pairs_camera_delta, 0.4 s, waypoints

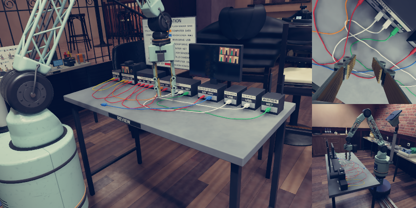R 51 -65 1256, 10 93 36, 98 -3 -20, 56. Base. Camera 466, -8 -93 -36

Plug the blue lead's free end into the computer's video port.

position x=-117 y=+2 z=+20 rotation rx=-2.2 ry=-23.2 rz=-7.6 | base forward=+0 left=+0 turn_left=+0.0
